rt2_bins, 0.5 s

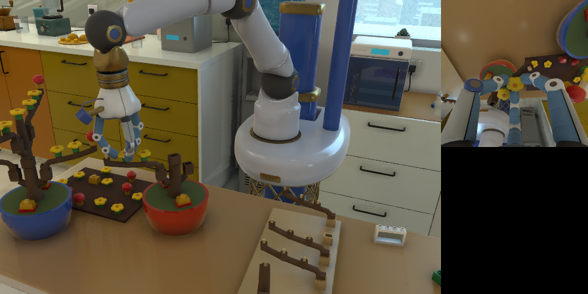R 564 -195 211, -5 3 -100, -58 -82 1, 25, tips 0 -19 146, 19 10 146, -18 11 146. Base. Camera 1198 289 585, -84 -35 -42, -39 92 1

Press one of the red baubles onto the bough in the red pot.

0 128 128 132 128 128 128 190 128 122 129 132 131 129 123 131 129 128 128 128
